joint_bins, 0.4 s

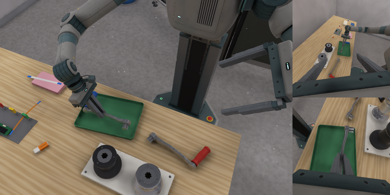R joints 36 47 -44 104 -100 84 -58, 535 -234 53, -6 44 -90, 99 15 1, 12. L joints 57 54 -19 121 -68 90 6, 494 211 445, 12 -74 -66, -88 -39 28, 128. Torso joints 771. Camera 935 207 905, -53 -29 -80, -47 88 0

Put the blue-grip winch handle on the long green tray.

126 126 125 123 125 126 125 0 128 128 128 128 128 128 128 255 128
